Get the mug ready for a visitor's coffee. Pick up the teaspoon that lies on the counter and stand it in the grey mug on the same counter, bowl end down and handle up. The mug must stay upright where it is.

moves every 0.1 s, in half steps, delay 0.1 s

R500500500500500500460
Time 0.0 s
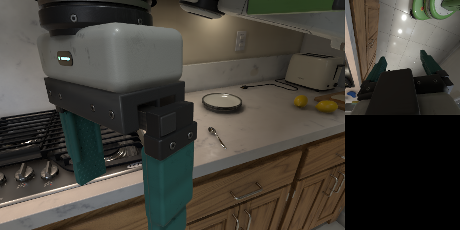C526 R487535278499599488577493436094e516487362

R499506520502496500460
R495514552506490500460
R497524582508486500500
R500530600510482499500
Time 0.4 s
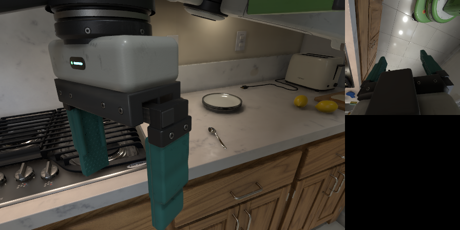C526 R486537283499599490579494438094e518488365

R509532610512480499460
R515532611512480497460
R523532611512480497464
R529532608512480499500
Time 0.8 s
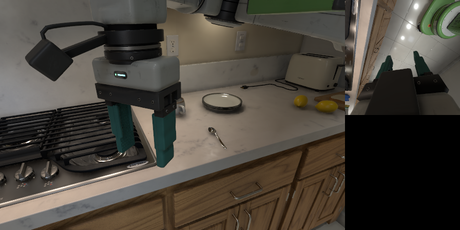C526 R488544308501600498587498451055e531492376

R534534606512480499500
R536534604512482499500
R542534602512482499500
R546534601512482499500
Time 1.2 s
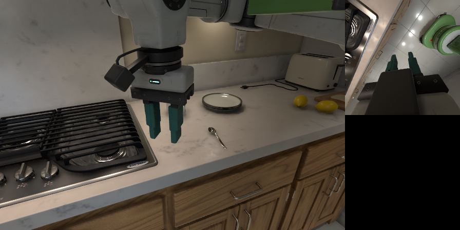C526 R495551330501600506593501463032e548495386

R550536599510482497500
R552536595510480497500
R556538593512480499500e599518516
R558538593512482499500
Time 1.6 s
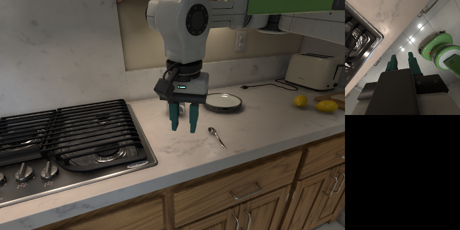C526 R505559350501599514597502477032e568498392

R560542591512482499500
R561542586512480499500
R563546582512480497500
R563550580512480497500
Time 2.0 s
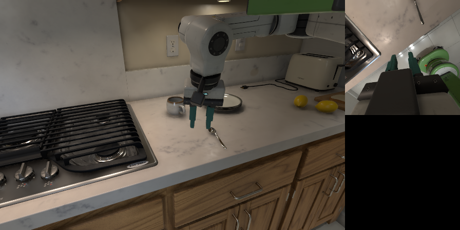C526 R516567367499598521599503489032e589501393

R565554576512478499500
R564558572512478499500
R562564564512478499500
R555568555514478499500
